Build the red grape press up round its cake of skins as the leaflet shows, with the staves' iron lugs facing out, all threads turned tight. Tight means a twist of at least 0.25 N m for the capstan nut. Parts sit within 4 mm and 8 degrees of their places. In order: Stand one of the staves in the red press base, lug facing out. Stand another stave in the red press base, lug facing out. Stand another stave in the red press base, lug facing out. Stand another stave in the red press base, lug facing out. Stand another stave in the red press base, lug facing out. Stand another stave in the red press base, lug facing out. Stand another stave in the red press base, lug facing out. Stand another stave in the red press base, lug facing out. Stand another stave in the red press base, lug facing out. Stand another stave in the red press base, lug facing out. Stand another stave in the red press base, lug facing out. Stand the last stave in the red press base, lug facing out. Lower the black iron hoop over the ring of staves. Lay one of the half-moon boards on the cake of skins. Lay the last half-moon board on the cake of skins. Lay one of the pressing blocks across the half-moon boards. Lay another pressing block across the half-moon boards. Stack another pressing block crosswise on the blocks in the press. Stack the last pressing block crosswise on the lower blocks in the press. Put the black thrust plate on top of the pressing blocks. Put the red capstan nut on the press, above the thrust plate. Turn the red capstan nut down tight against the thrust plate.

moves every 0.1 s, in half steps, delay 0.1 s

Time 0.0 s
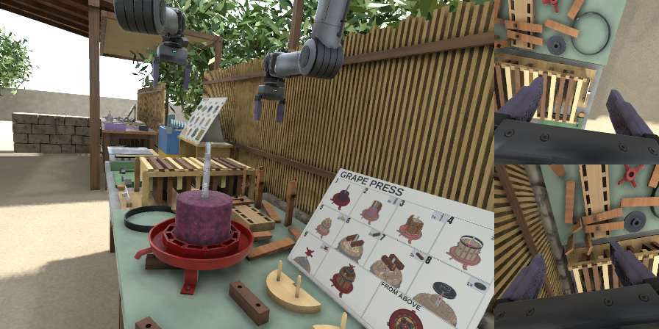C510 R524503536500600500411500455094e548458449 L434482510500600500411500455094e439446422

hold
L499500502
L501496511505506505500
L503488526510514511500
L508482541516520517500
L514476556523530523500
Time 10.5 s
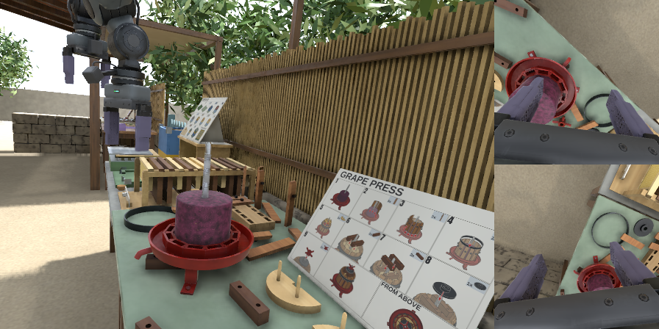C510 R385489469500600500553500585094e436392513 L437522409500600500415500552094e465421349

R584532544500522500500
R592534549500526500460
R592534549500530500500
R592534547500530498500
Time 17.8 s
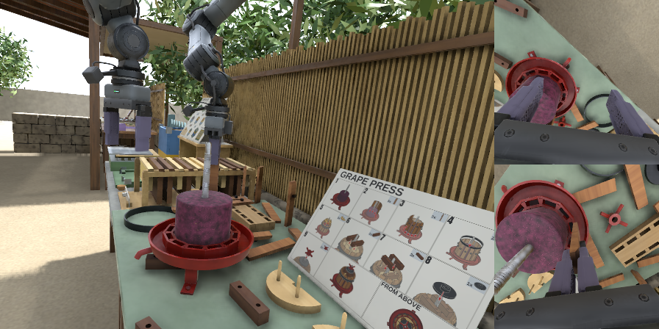C510 R481536452500600500505500600011e455429514 L437522409500600500415500552094e465421349

hold
hold
hold
hold
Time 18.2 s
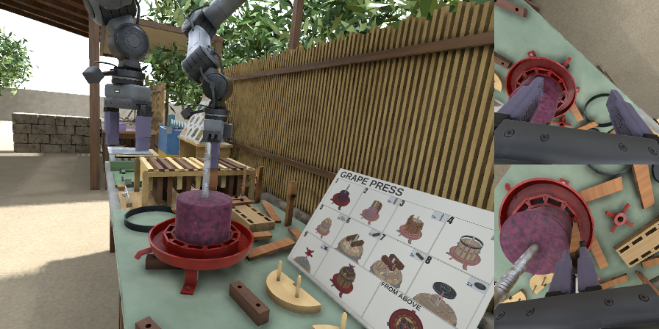C510 R481537449500600500506500600011e456431511 L437522410500600500415500552094e465421349

R500502500
R498504502
R500508502
R500510500
R500510498
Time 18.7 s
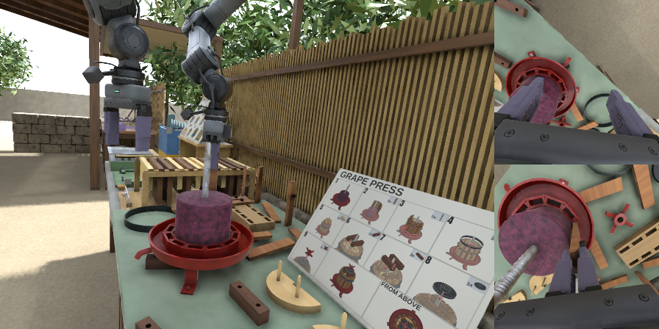C510 R481538450500600500506500600011e456431511 L437522410500600500415500552094e465421349

R500510500
R500512500
R500512500
R500510500
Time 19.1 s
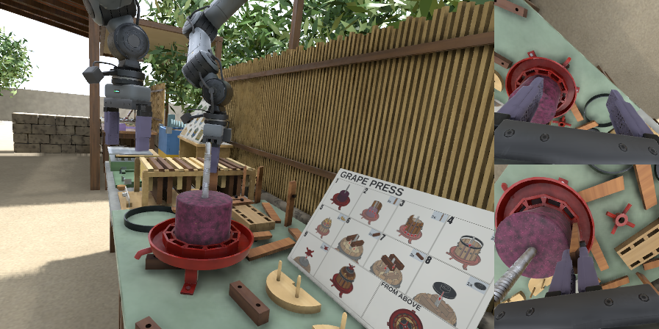C510 R481540450500600500506500600011e457432511 L437522410500600500415500552094e465421349

R500510500
R500510500
R500510500
R500512500
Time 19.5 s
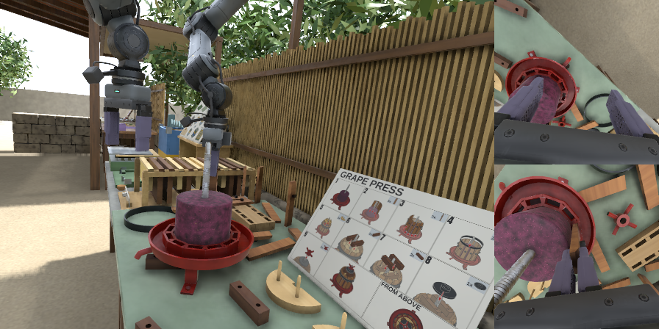C510 R481543449500600500506500600011e457433510 L437522410500600500415500552094e465421349

R500512500
R500508500
hold
R500500500
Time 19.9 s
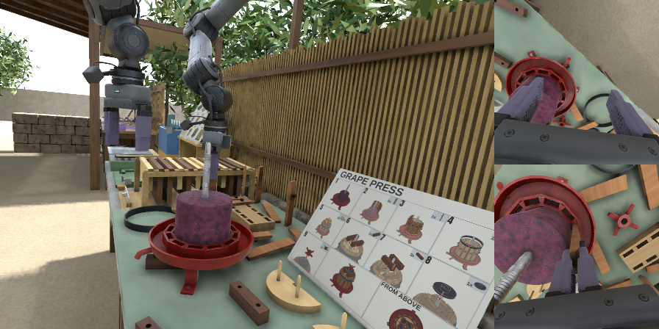C510 R481545449500600500506500600011e458433509 L437522410500600500415500552094e465421349

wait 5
R500500500500500500529
hold
hold
hold
hold
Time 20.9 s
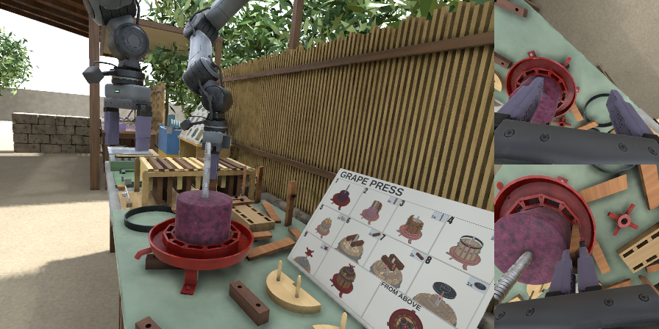C510 R481545449500600500506500600018e458433510 L437522410500600500415500552094e465421349

hold
R500498500
R500482500
R500462502500498500500
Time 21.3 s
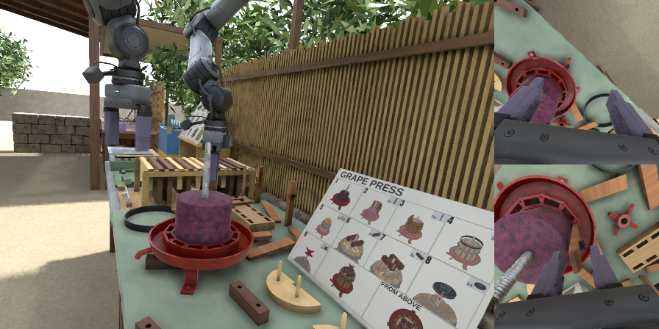C510 R481544449500600500506500600040e458433510 L437522410500600500415500552094e465421349

R519454517500490500500
R545458535500480500500
R566474549500474500500
R577494556500470500500
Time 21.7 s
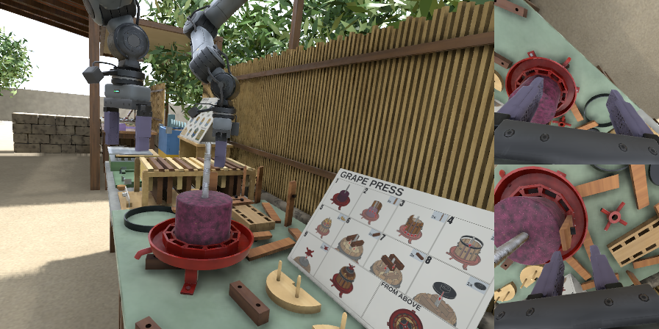C510 R488535455500600500495500600040e456430515 L437522410500600500415500552094e465421349

R583506560500468498500
R583508562500466498500e532506550
R581508562500464500500e547510563
R585510564500464500500e545508557
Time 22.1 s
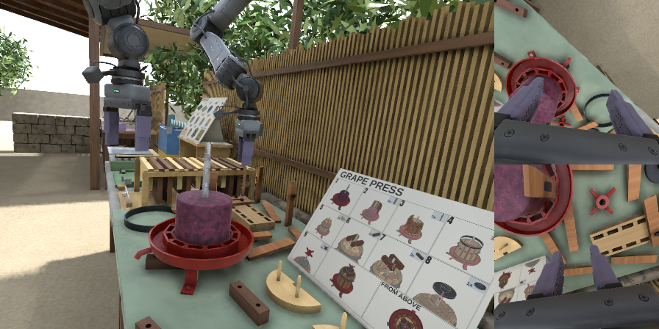C510 R504536466500600500473500596040e461430523 L437522410500600500415500552094e465421349

R583510560498464500500e535506541
R583510560498464500500e528506528
R581510560500466500500e527510518
R581510560500468500500e551516532
